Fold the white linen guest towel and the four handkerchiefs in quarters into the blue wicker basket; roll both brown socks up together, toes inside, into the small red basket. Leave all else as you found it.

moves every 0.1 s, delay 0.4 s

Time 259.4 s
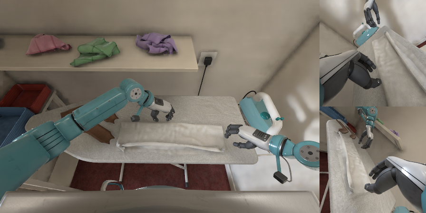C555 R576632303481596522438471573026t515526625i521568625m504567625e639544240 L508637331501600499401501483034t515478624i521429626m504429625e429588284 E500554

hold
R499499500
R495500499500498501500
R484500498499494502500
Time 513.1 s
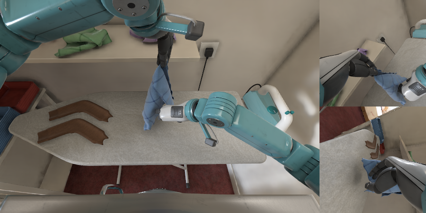C555 R514611319501586552400498505027t515527624i522568625m504570626e600591268 L506558326500600500474500403000t518449623i521435625m504446625e430532305 E500554

hold
hold
R500500501500498499500
R500500501500496498500
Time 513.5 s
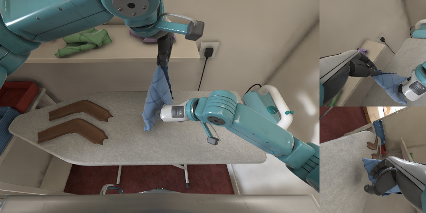C555 R514612319501586551400500501033t515523624i521571625m504571625e600590269 L506558326500600500474500403000t518449623i521435625m504446625e429532305 E500554

R500500502499495497500
R501500503499493496500
R501500504499491495500
R501500505499490494500
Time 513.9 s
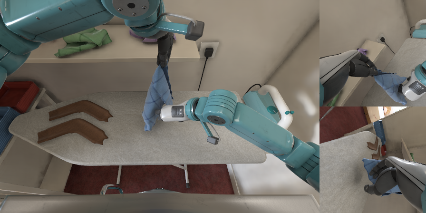C555 R514612319500586551400500501033t515523624i521571625m504571625e600590269 L506558326500600500474500403000t518449623i521435625m504446625e429532305 E500554

R500500505499490494500
R500500504498490494500
R500500503498490495500
R500499503499491496500
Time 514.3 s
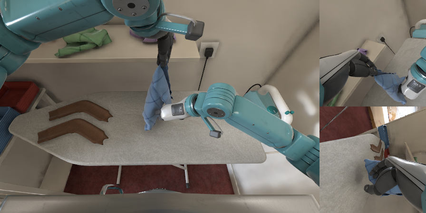C555 R514612320500586550401506490033t515523624i521571625m504571625e600587273 L506558326500600500474500403000t518449623i521435625m504446625e430532305 E500554

R501500503499494496500
R501500502499496497500
R500500501500498499500
hold
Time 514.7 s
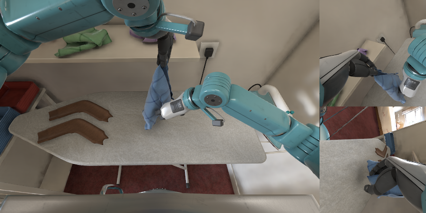C555 R515612322500587549404514475033t515523624i521571625m504571625e599583279 L506558326500600500474500403000t518449623i521435625m504446625e430532305 E500554

hold
hold
hold
hold
